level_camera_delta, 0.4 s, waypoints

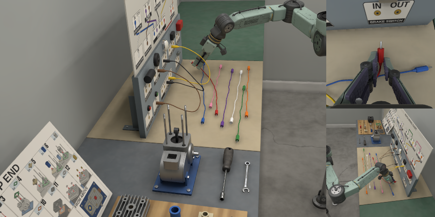R 110 762 1673, -51 84 16, 30 0 95, 11. Base. Camera 812, -4 52 86, 100 8 0

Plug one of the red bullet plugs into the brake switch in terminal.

R455510510501492504489
